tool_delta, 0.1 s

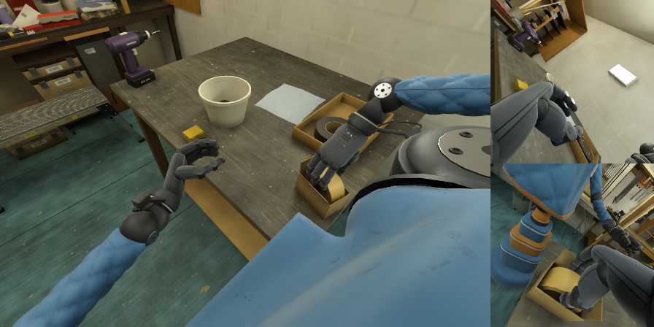R 217 447 342, 1 100 1, -85 1 -53, 43, tips 17 17 124, 26 77 125, 6 77 125, -15 77 121. L -71 371 357, 92 -10 38, 38 7 -92, 30, tips 17 -23 123, 26 -70 125, 6 -70 125, -15 -71 121. Camera 552, 0 75 66, 100 0 0

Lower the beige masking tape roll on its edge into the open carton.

R500500501500500500502t500500500i500501500m500501500r500501500 L500500500500500500501t500500500i500500500m500500500r500500501
